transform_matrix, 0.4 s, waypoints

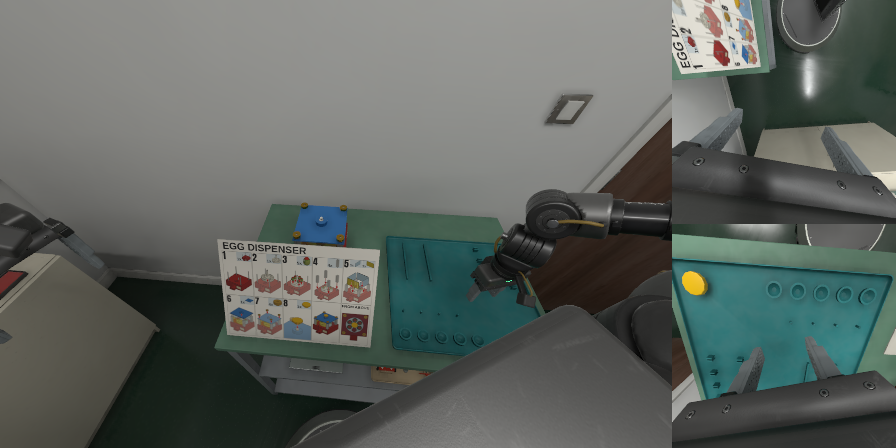R 267 -512 151, 0 0 -100, 18 98 0, 58. L 430 280 439, 0 0 -100, -71 71 0, 110. Base. Camera 124 -31 757, 63 -26 -73, -38 -93 0
right matrix: -0.984 0.181 -0.002 0.267 0.181 0.984 0.004 -0.512 0.003 0.003 -1.000 0.151; gripper: 0.058
left matrix: -0.707 -0.708 -0.003 0.430 -0.708 0.707 0.001 0.280 0.001 0.003 -1.000 0.439; gripper: 0.110
base: 0.000 0.000 0.000

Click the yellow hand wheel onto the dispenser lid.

right matrix: -0.964 0.266 -0.004 0.155 0.266 0.964 0.002 -0.611 0.004 0.001 -1.000 0.107
left matrix: -0.707 -0.708 -0.002 0.430 -0.708 0.707 0.002 0.280 0.000 0.003 -1.000 0.439
